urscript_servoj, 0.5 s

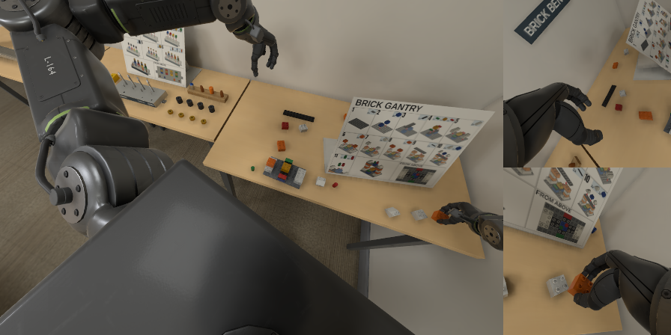R joints 58 59 -80 80 49 -39 46, 590 -390 848, 1 0 -100, 99 -13 1, 26, tips 13 18 104, 20 57 105, 6 57 105, -8 34 48, -18 34 44. L joints 128 73 -119 114 83 -60 33, 511 309 1126, 0 -1 -100, -99 17 -1, 44, tips 13 -11 104, 20 -68 105, 5 -68 105, -9 -34 55, -18 -33 50. Torso joints 764. Base. Camera 105 39 1416, 38 29 -88, 61 -79 0
servoj([1.0074, 1.0380, -1.3943, 1.3878, 0.8623, -0.6742, 0.7963]) # right
rq_move(172) # right
set_thumb([0.013, 0.018, 0.104]) # right
set_index([0.020, 0.057, 0.105]) # right
set_middle([0.006, 0.057, 0.105]) # right
set_ring([-0.008, 0.034, 0.048]) # right
set_little([-0.018, 0.034, 0.044]) # right
servoj([2.2365, 1.2750, -2.0836, 1.9849, 1.4531, -1.0473, 0.5825]) # left
rq_move(114) # left
set_thumb([0.013, -0.011, 0.104]) # left
set_index([0.020, -0.068, 0.105]) # left
set_middle([0.005, -0.068, 0.105]) # left
set_ring([-0.009, -0.034, 0.055]) # left
set_little([-0.018, -0.033, 0.050]) # left
set_torso([0.764])
set_base([0.000, 0.000, 0.0000])

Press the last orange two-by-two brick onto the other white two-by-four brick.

servoj([0.9748, 0.9694, -1.3776, 1.7687, 0.6108, -0.9420, 1.0777]) # right
rq_move(219) # right
set_thumb([0.015, 0.039, 0.098]) # right
set_index([0.019, 0.047, 0.102]) # right
set_middle([0.005, 0.046, 0.101]) # right
set_ring([-0.008, 0.035, 0.048]) # right
set_little([-0.018, 0.035, 0.043]) # right
servoj([2.2396, 1.2746, -2.0920, 1.9857, 1.4510, -1.0422, 0.5844]) # left
set_little([-0.018, -0.033, 0.049]) # left
set_torso([0.765])
set_base([0.000, 0.000, -0.0001])
